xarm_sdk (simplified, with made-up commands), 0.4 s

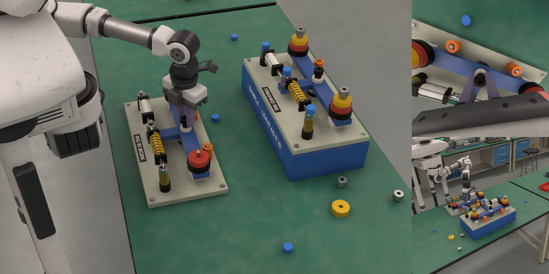R 552 96 887, 0 0 -100, 33 -94 0, 22. Base. Camera 58 -898 1837, 36 65 -67, 87 -49 -1
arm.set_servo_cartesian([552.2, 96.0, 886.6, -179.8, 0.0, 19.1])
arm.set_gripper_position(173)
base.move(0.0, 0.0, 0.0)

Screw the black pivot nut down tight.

arm.set_servo_cartesian([552.3, 95.9, 886.6, -180.0, 0.1, -33.1])
arm.set_gripper_position(4)
base.move(0.0, 0.1, 0.0)
